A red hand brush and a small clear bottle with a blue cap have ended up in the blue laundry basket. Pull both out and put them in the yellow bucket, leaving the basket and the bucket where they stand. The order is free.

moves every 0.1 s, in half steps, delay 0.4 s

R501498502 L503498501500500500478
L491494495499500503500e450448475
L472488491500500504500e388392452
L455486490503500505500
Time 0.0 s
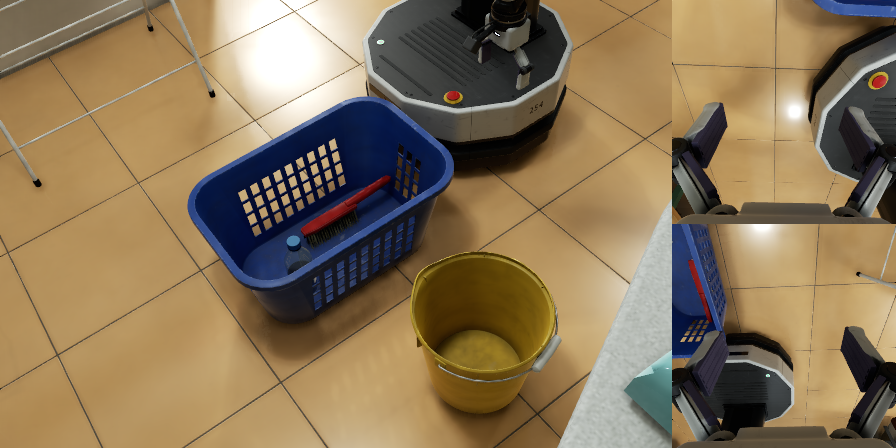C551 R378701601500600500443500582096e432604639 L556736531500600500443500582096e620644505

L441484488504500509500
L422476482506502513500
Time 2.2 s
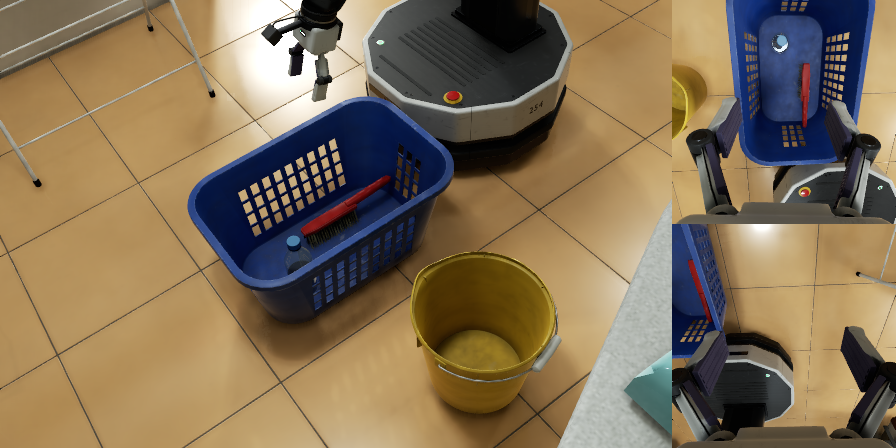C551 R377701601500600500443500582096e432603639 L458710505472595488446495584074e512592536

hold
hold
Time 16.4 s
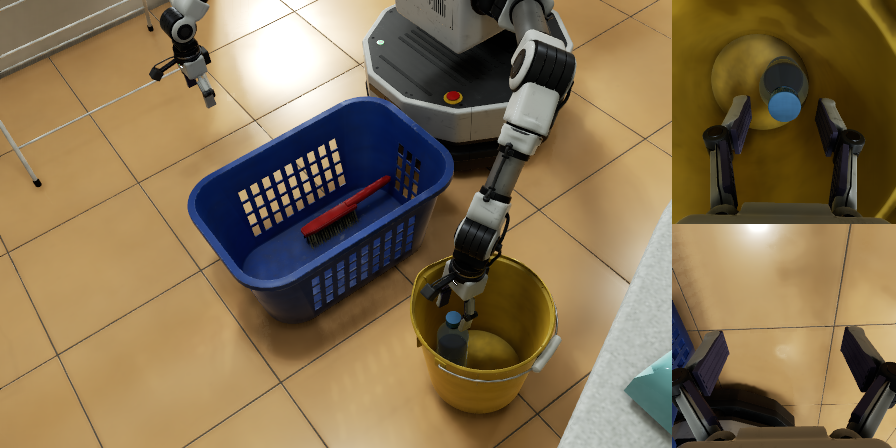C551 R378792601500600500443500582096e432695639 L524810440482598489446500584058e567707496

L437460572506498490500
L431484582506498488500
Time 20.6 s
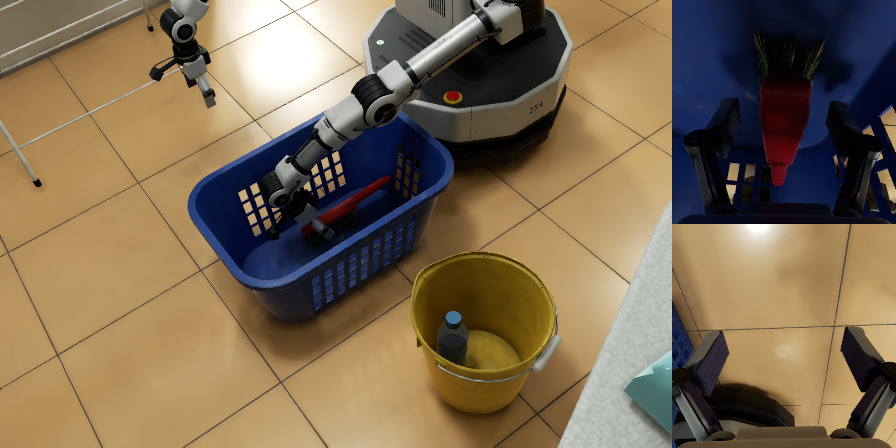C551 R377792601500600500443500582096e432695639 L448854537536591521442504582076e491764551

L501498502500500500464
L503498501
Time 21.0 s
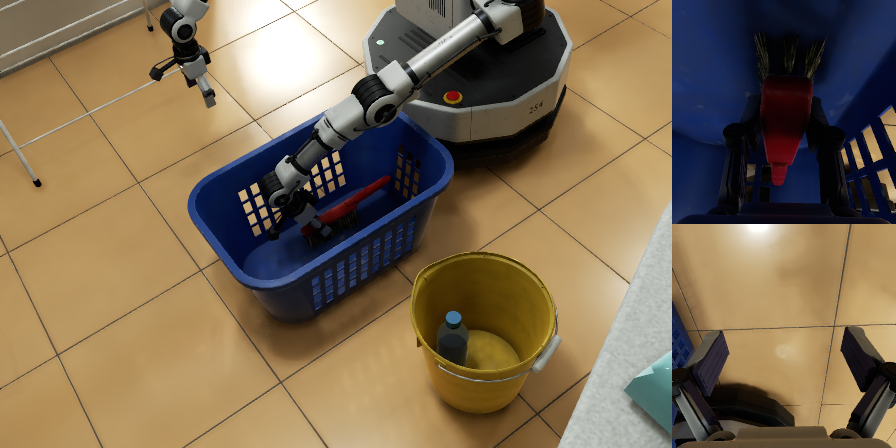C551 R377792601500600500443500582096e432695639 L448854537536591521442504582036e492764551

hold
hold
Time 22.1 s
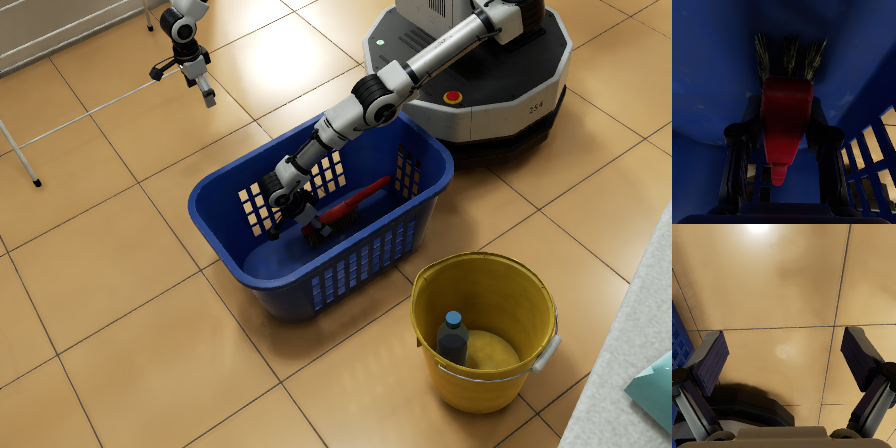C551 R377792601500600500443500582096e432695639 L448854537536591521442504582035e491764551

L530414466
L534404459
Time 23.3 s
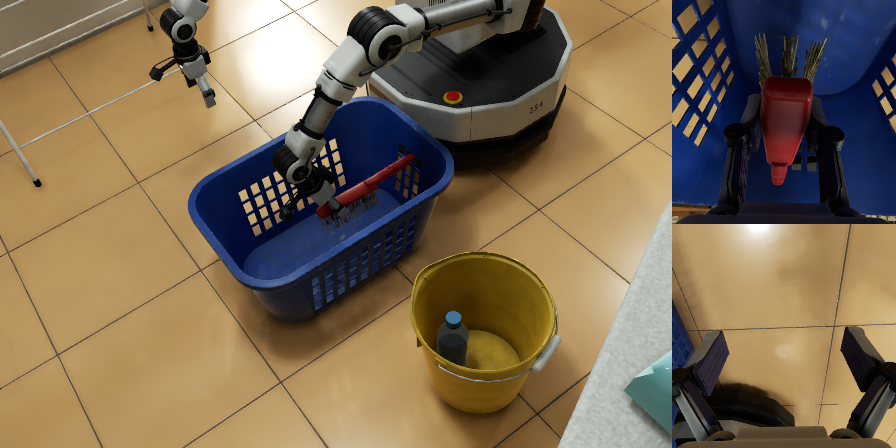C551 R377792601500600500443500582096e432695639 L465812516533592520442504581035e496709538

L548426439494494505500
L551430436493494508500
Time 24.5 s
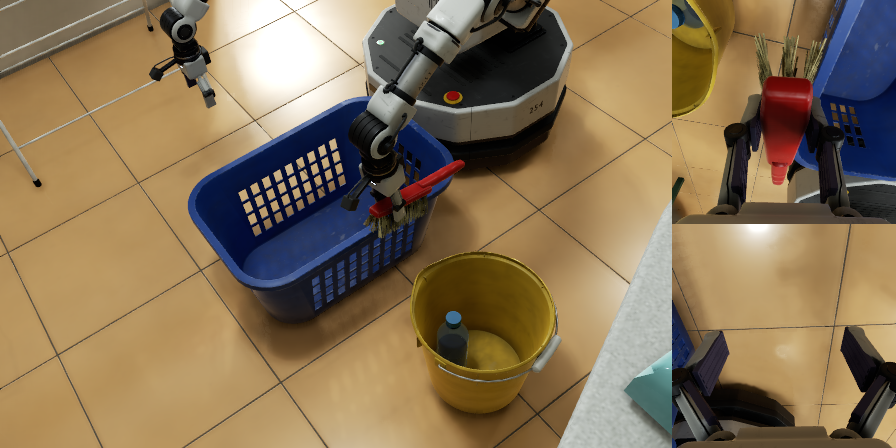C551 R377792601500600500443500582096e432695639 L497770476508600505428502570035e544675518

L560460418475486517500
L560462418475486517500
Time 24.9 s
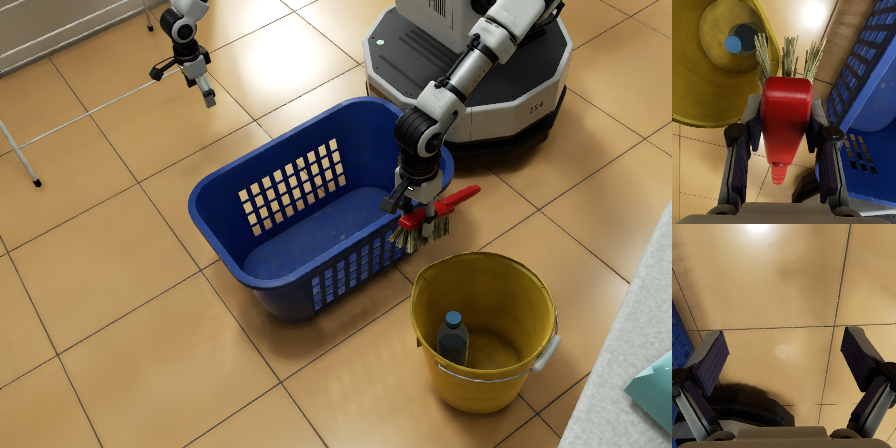C551 R378792601500600500443500582096e432695639 L510762458494599489422502562035e566675513

L558466421474486515500
L550470429477488511500
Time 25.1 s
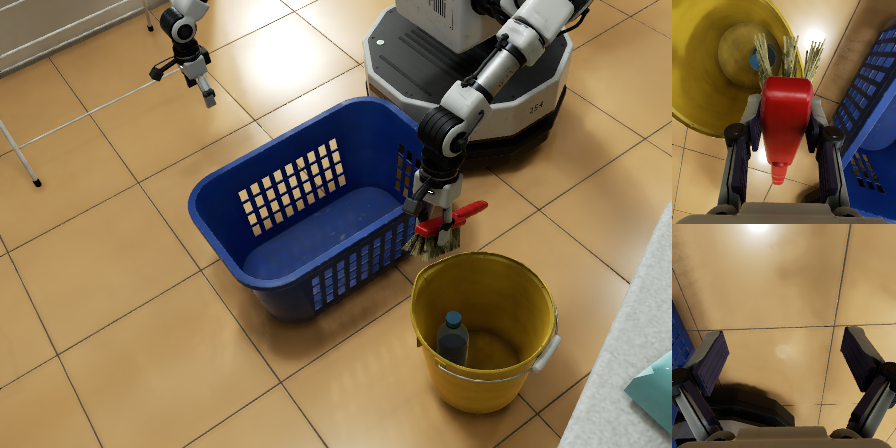C551 R378792601500600500443500582096e432695639 L516758450488597480419502558035e576677511

L544474439478490510500
L535478452482492509500
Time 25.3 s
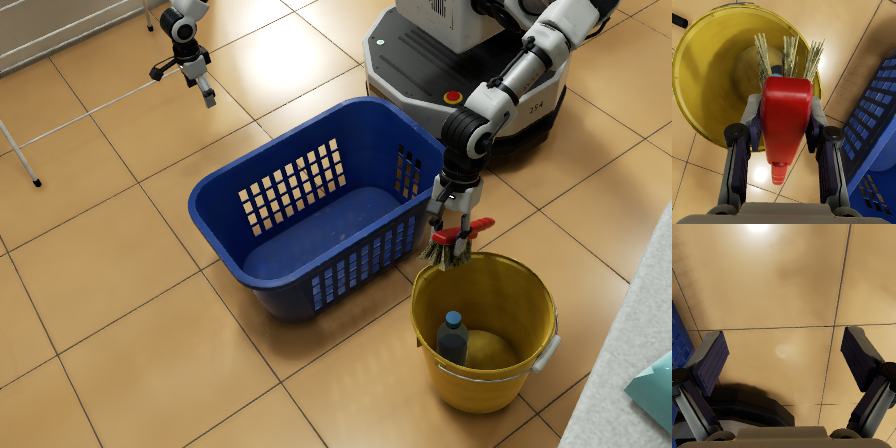C551 R378792601500600500443500582096e432695639 L522755440482594470416501554035e586680510

L529482464487492506500
L519488480492494502500
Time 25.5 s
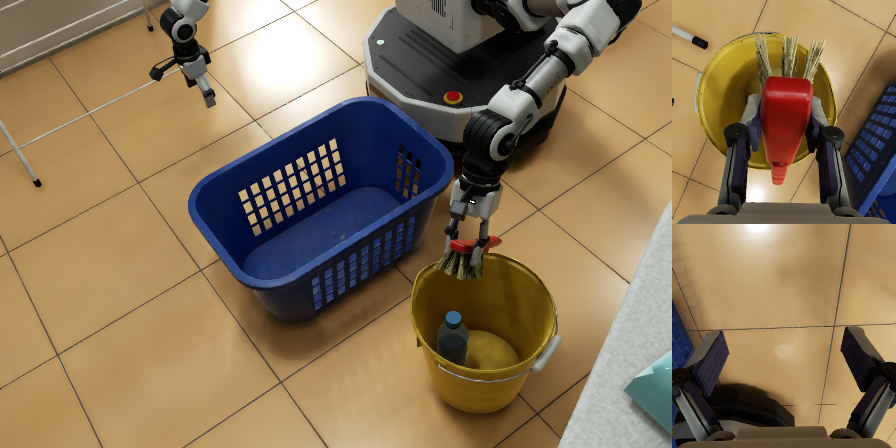C551 R378792601500600500443500582096e432695639 L528752432478589461413501550035e593684509

L508492494
hold
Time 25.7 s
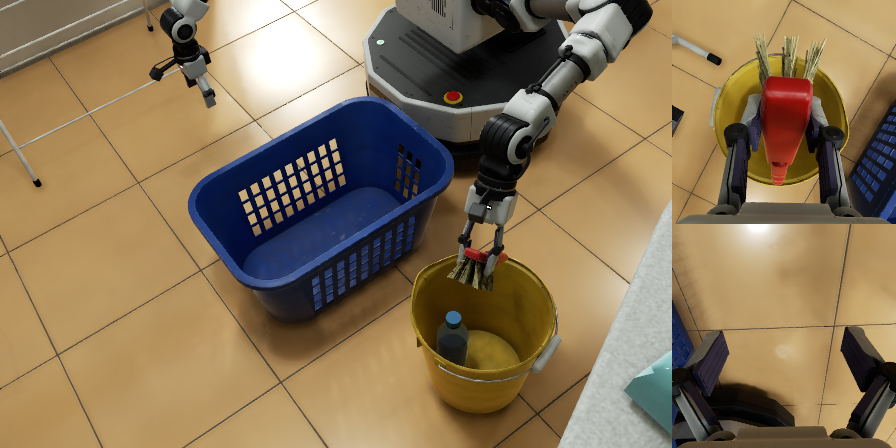C551 R377792601500600500443500582096e432695639 L532749425476585453412501547035e598687508

L501496502
hold
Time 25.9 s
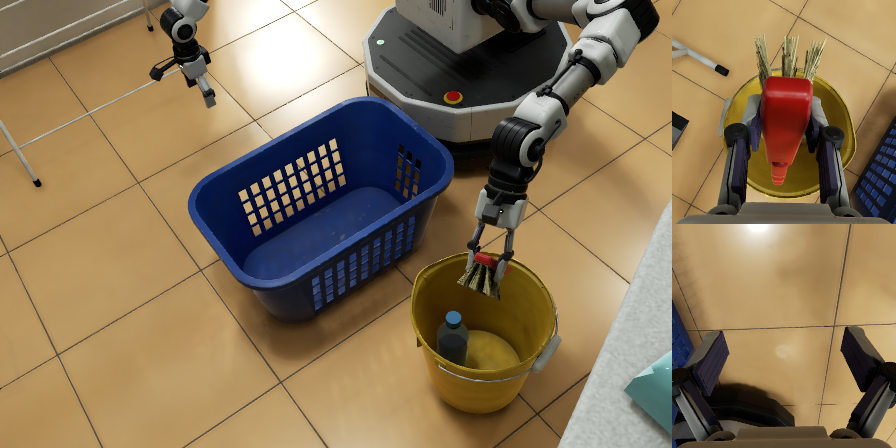C551 R378792601500600500443500582096e432695639 L535748421475582448411501545035e600689508

hold
hold
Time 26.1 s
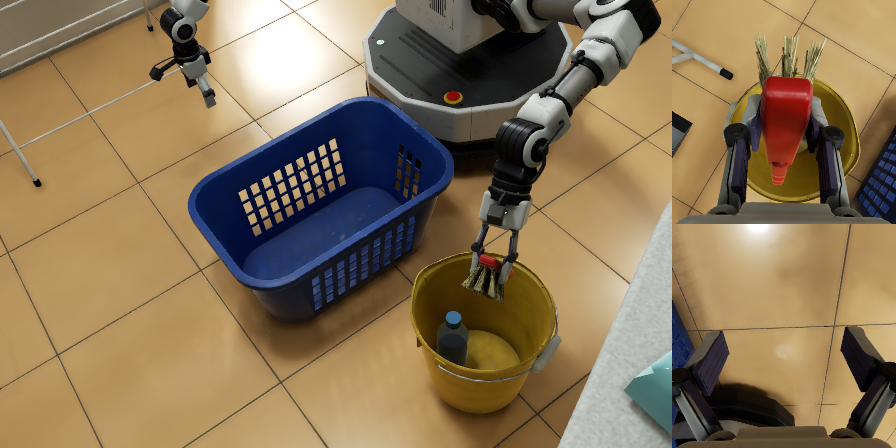C551 R378792601500600500443500582096e432695639 L536747420475581447410502544035e601689508

L499494503
hold
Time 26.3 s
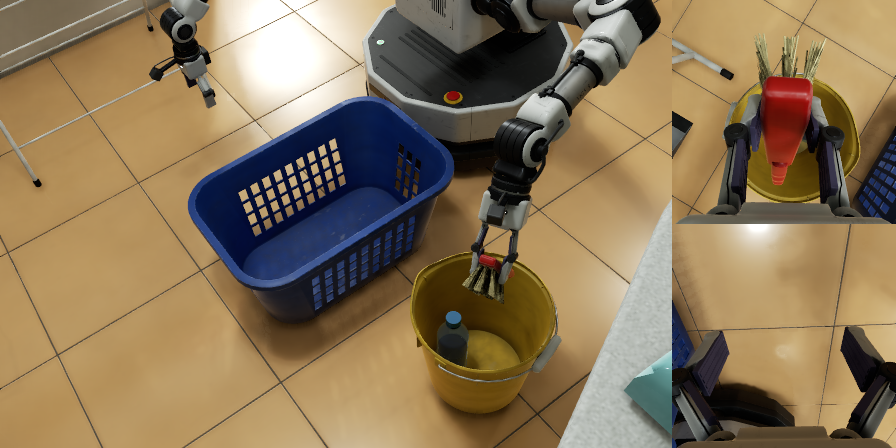C551 R378792601500600500443500582096e432695639 L536747420476581447410502544035e601689508

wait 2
L501522502
L499550503
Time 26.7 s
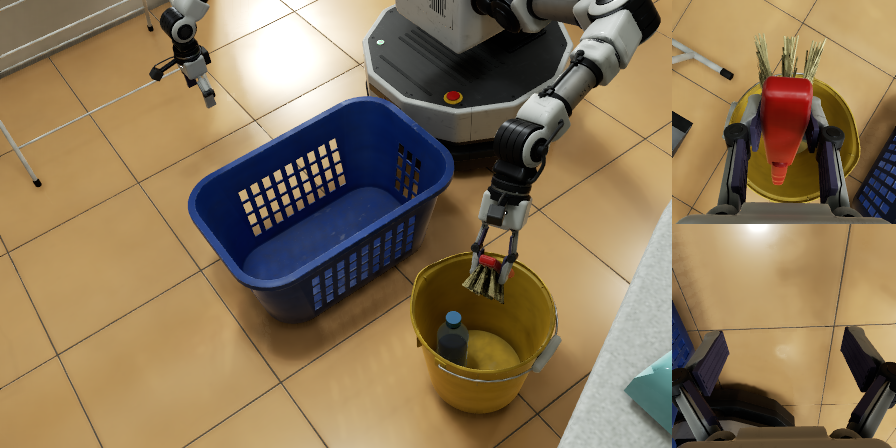C551 R378792601500600500443500582096e432695639 L536747420476581447410502544035e600689508

L499572503500502500500
L499580503
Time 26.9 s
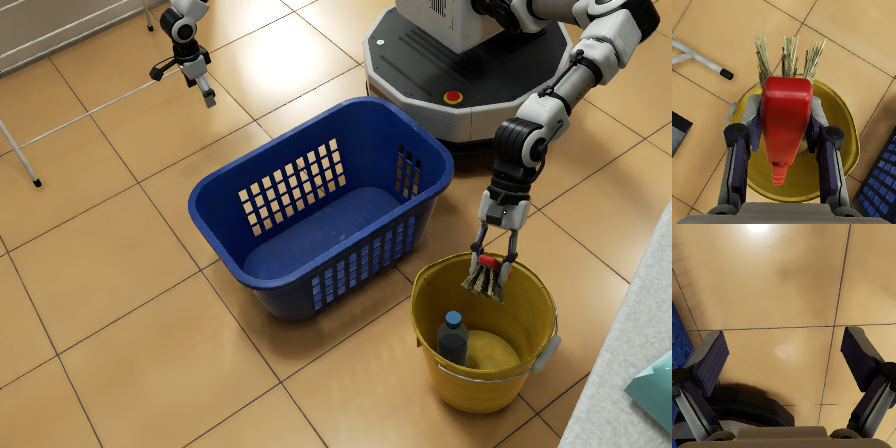C551 R378792601500600500443500582096e432695639 L536747420476581447410502544035e600689508

L500592504
L500592504
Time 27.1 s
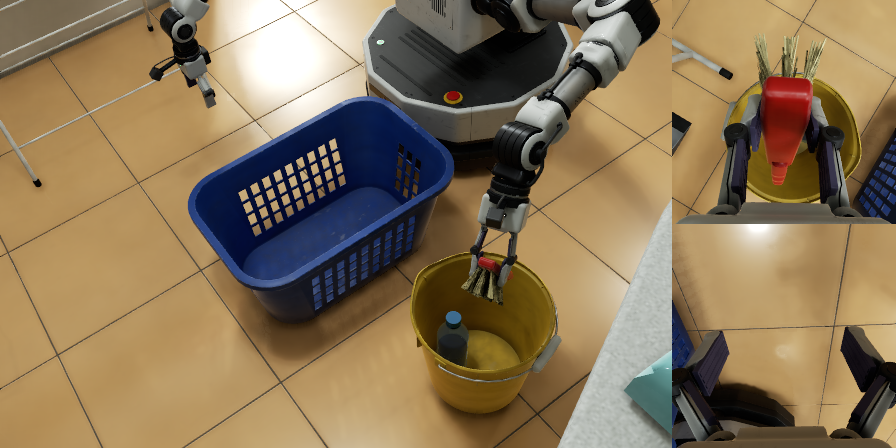C551 R378792601500600500443500582096e432695639 L536751420476581447410502544035e600690507

L502594504
L502596504
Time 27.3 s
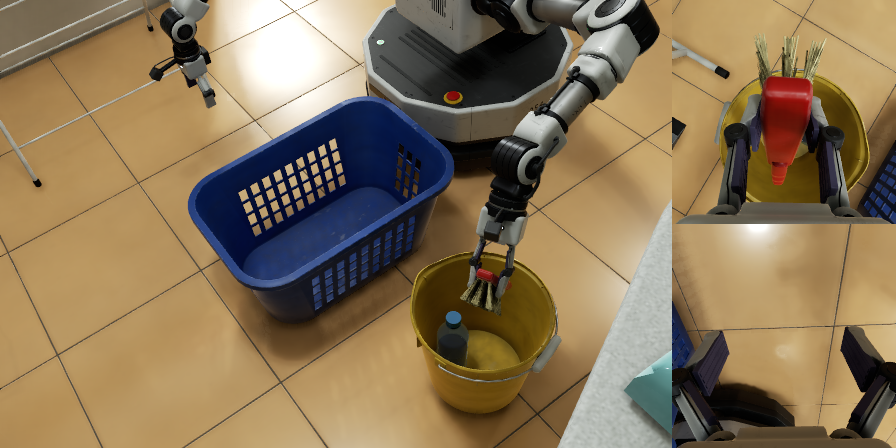C551 R378792601500600500443500582096e432695639 L536757420475581447410502544035e600693506

L502590504
L500586504
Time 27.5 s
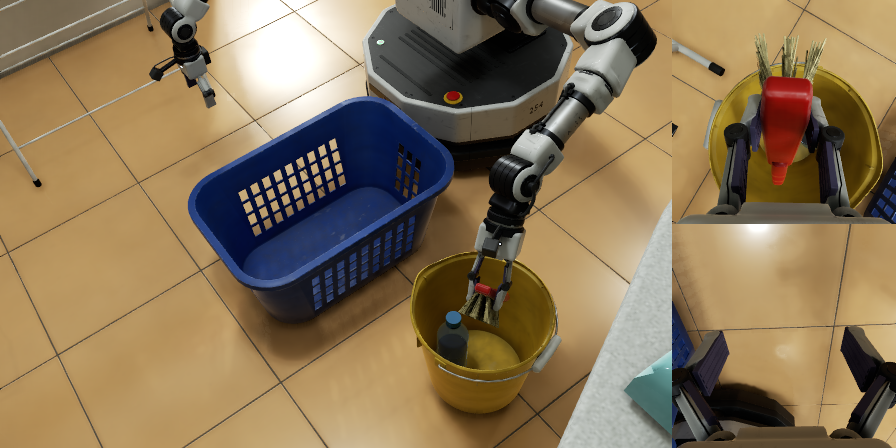C551 R378792601500600500443500582096e432695639 L535771420475581447411502545035e600697503

L499580503
L501572502
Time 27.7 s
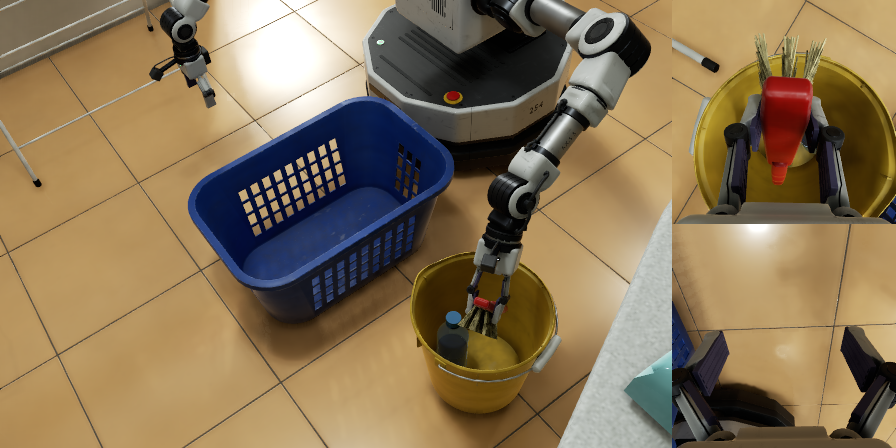C551 R378792601500600500443500582096e432695639 L535782420475581447410502545035e597701501

L502562504
L502552504
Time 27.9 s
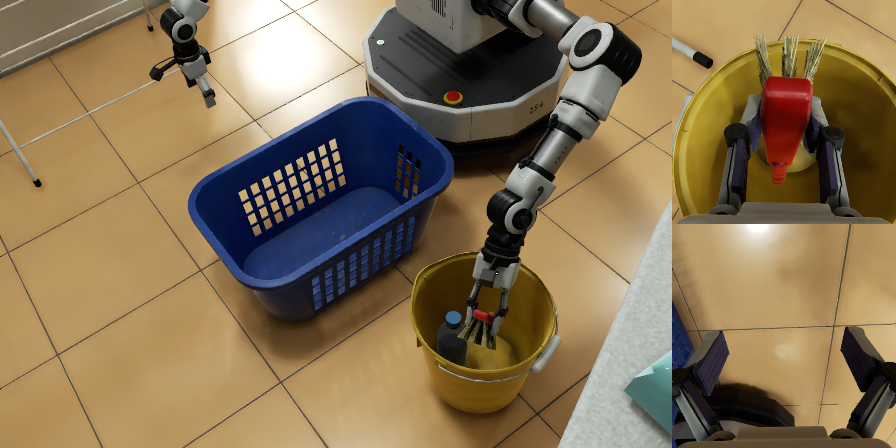C551 R378792601500600500443500582096e432695639 L535792420475581447411502545035e593704499

L500542504
L500534504502500499500
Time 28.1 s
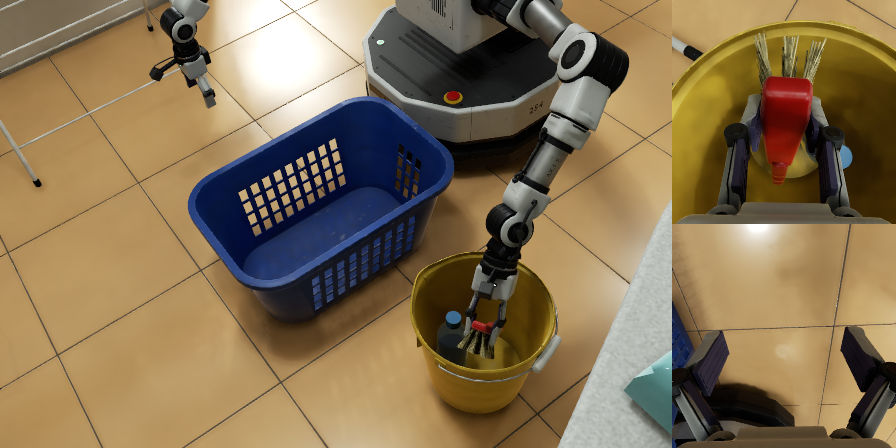C551 R378792601500600500443500582096e432695639 L535801420475581447411501545035e588706497

L500524504
L499516503
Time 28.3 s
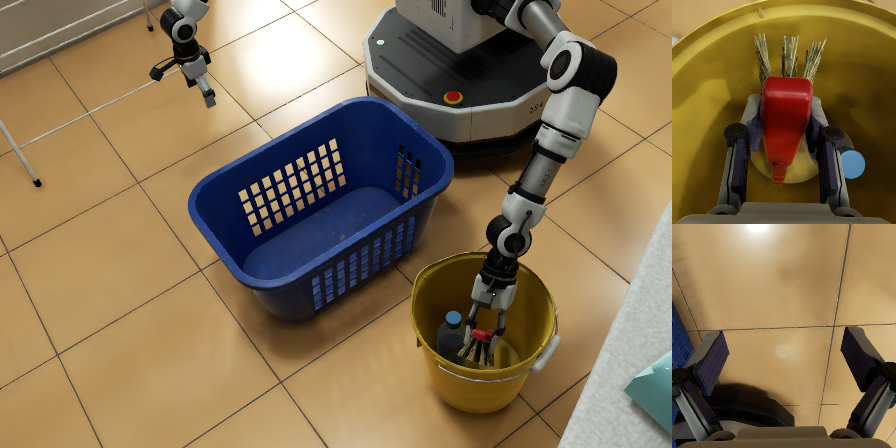C551 R378792601500600500443500582096e432695639 L535808420475581447411501545035e584709496

L501506502
hold
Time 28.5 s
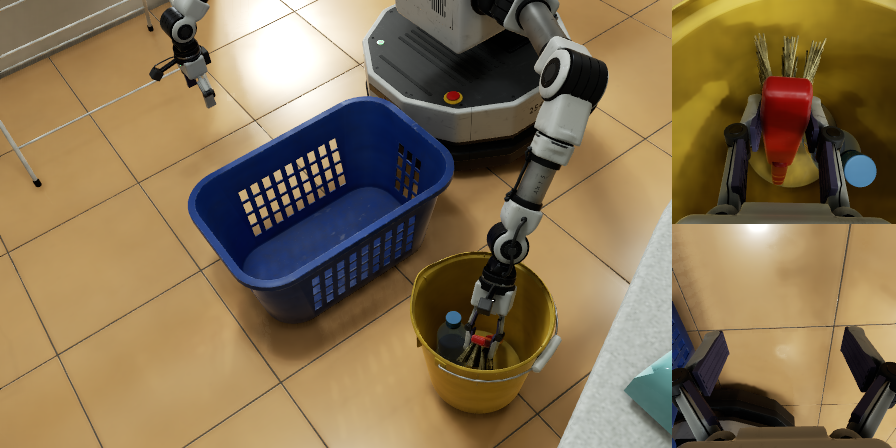C551 R378792601500600500443500582096e432695639 L535813420475581447411501545035e580712495

L501498502
hold
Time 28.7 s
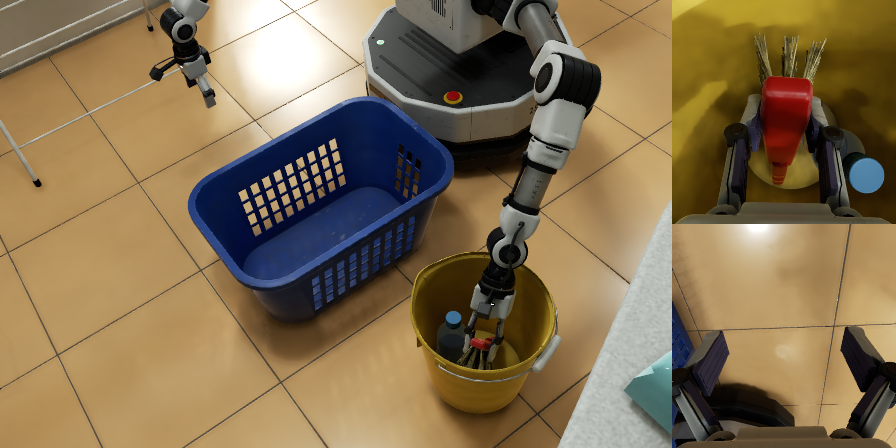C551 R378792601500600500443500582096e432695639 L535816420475582448411501545035e578713494

hold
L501498502498500501528
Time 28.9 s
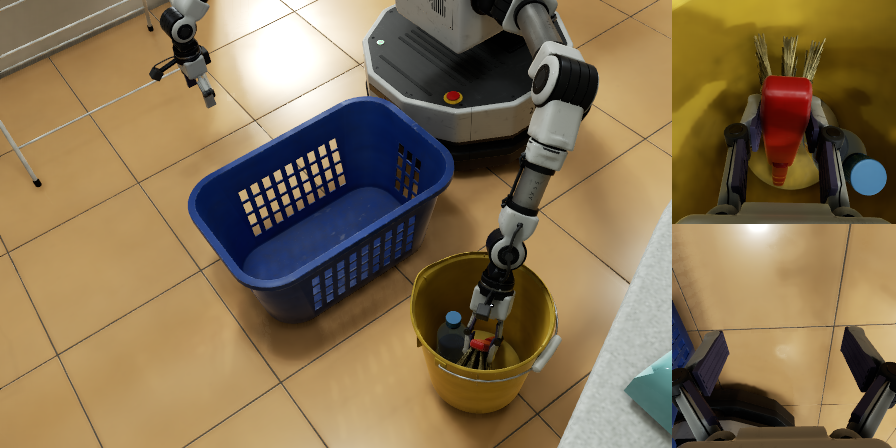C551 R377792601500600500443500582096e432695639 L535817420475582448411501545035e577714494

hold
hold
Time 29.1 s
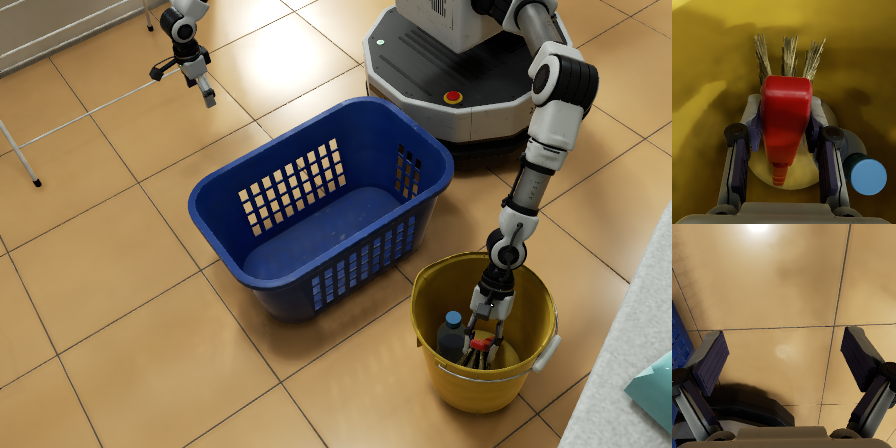C551 R377792601500600500443500582096e432695639 L535817420475582448411502545035e577714494

hold
L500492500
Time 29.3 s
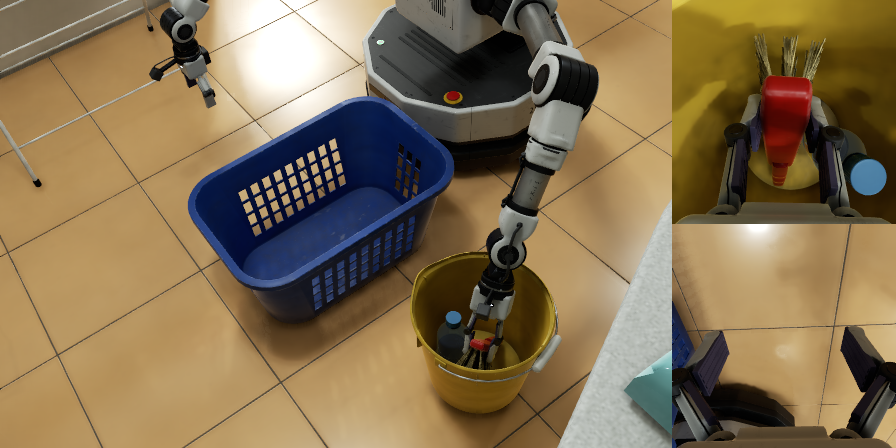C551 R377792601500600500443500582096e432695639 L535817420475582448411502545035e577714494

L502470504
L504442509
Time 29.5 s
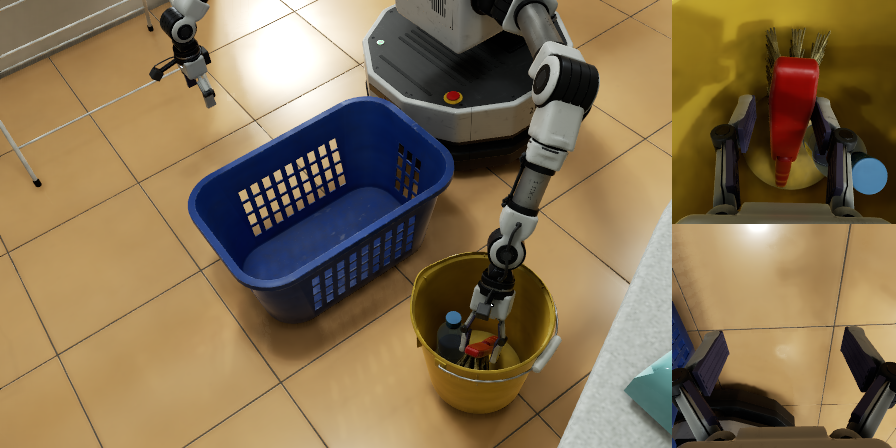C551 R378792601500600500443500582096e432695639 L535817420475581448411502545061e577714494

L506414513502500499500
L506402513505500497500
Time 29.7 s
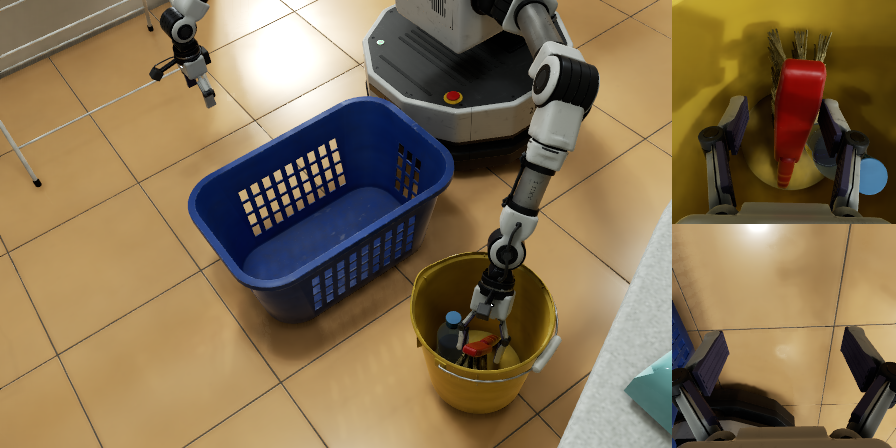C551 R378792601500600500443500582096e432695639 L535817420475581447411502545063e577714494

L505394511511500495500
L503394507514500493500
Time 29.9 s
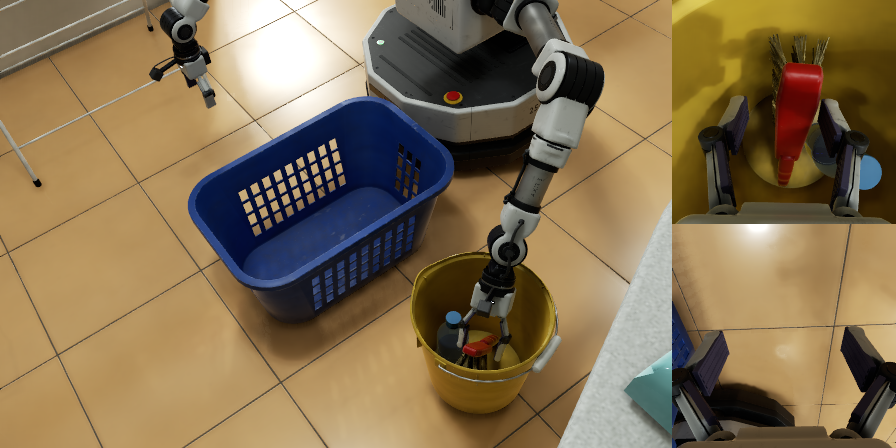C551 R378792601500600500443500582096e432695639 L536813421475581447411502545063e579713495

L501400506516500492500
L500414504514500491500
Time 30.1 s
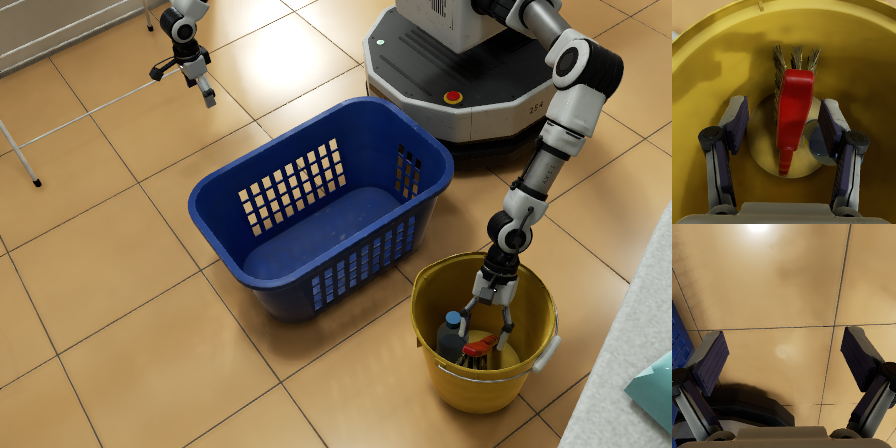C551 R378792601500600500443500582096e432695639 L536806422475582448411502545063e586709496

L500426504510500493500
L502440504509500496500
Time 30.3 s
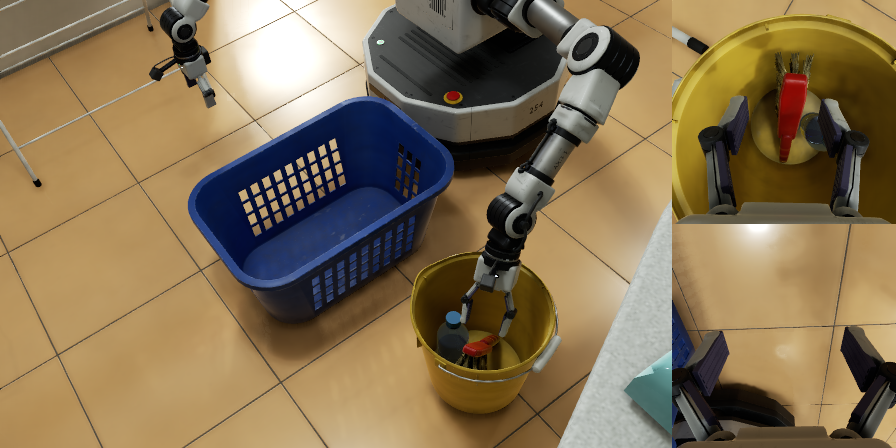C551 R377792601500600500443500582096e432695639 L537792423477585452411501545063e593705499

L501464502
hold
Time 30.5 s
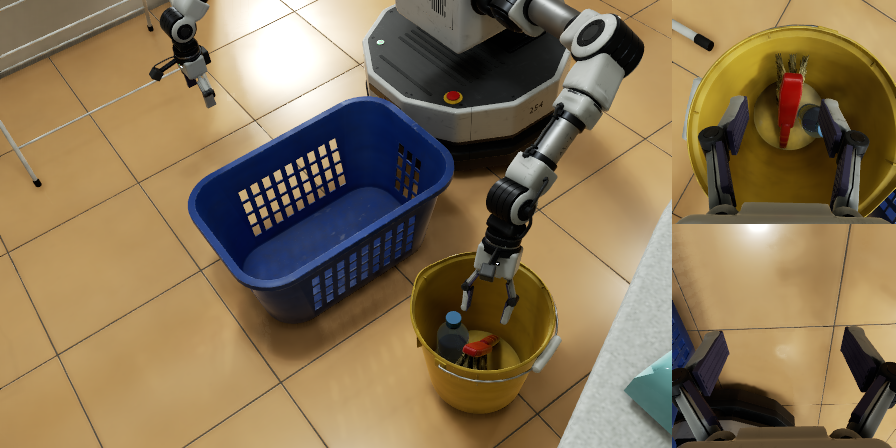C551 R377792601500600500443500582096e432695639 L537782423480588457411501545063e594701501

hold
hold
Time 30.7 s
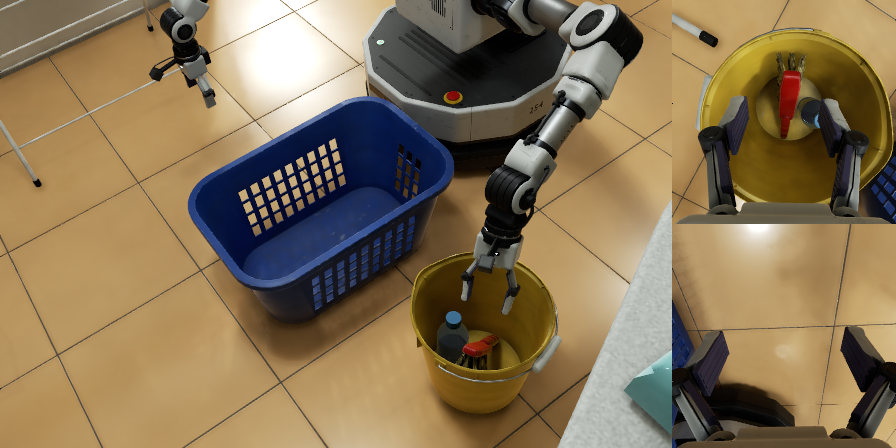C551 R378792601500600500443500582096e432695639 L537775424482590460411502545063e593697502

hold
hold
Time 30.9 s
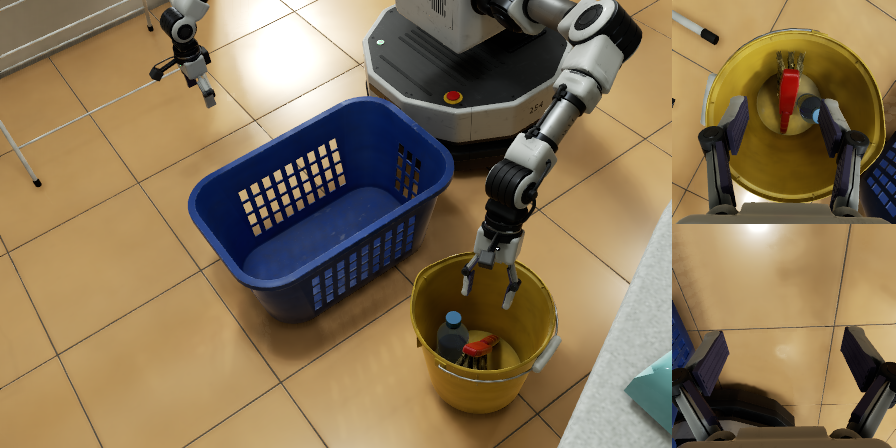C551 R378792601500600500443500582096e432695639 L537772424482590461411501545063e593695503

hold
hold
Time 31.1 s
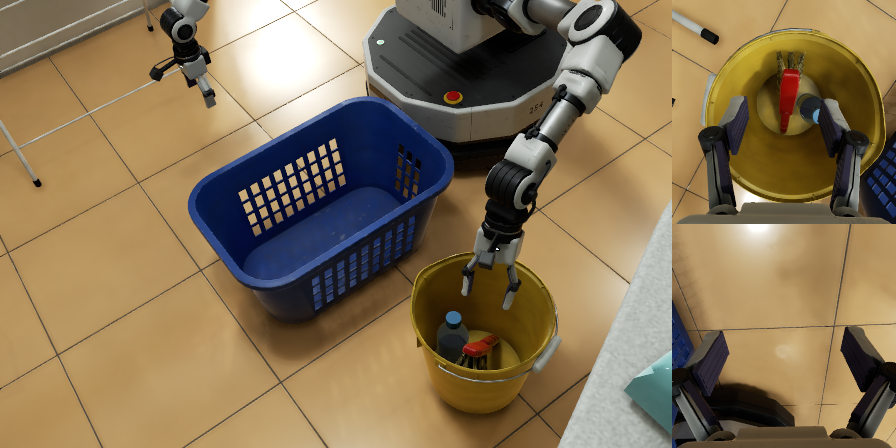C551 R378792601500600500443500582096e432695639 L537772424482591461411502545063e592695503

hold
hold
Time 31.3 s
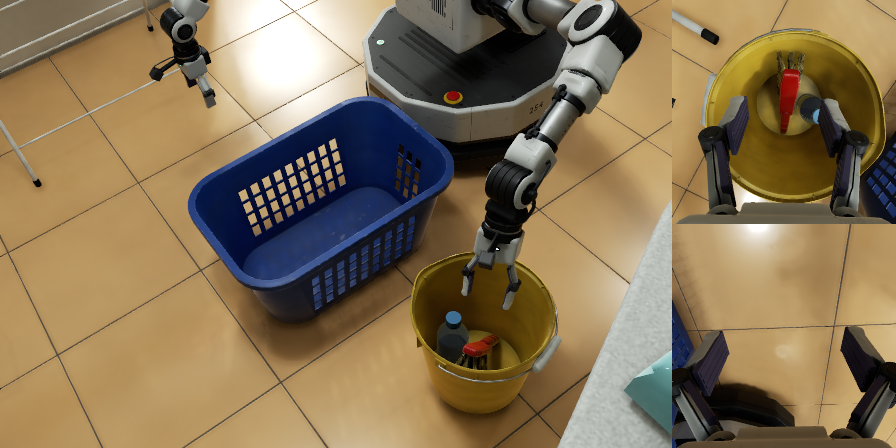C551 R378792601500600500443500582096e432695639 L537772424482590461411502545063e592695503

hold
hold
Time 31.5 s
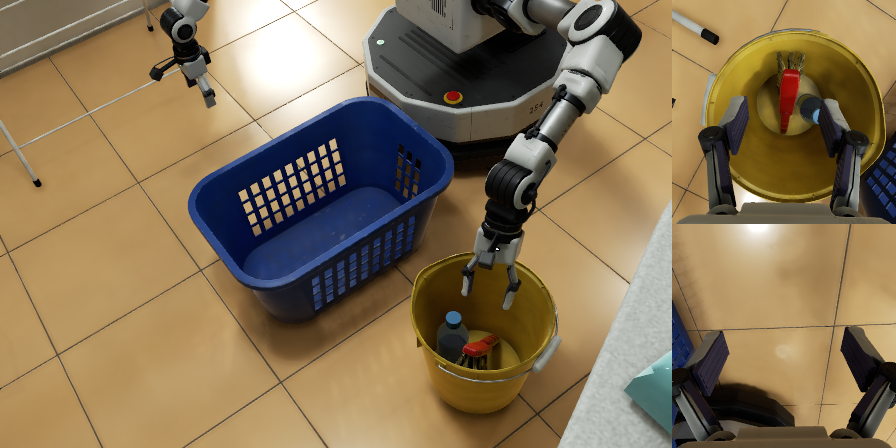C551 R378792601500600500443500582096e432695639 L537772424482590461411502545063e592695503

hold
hold
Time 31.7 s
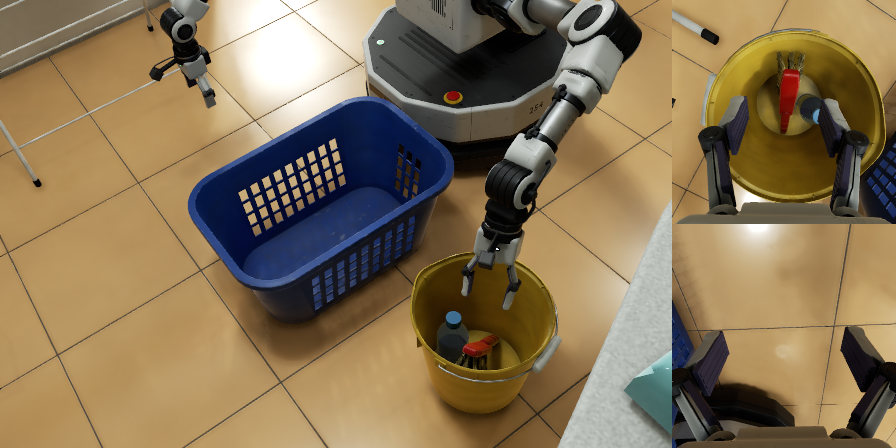C551 R378792601500600500443500582096e432695639 L537772424482590461411502545063e592695503

done
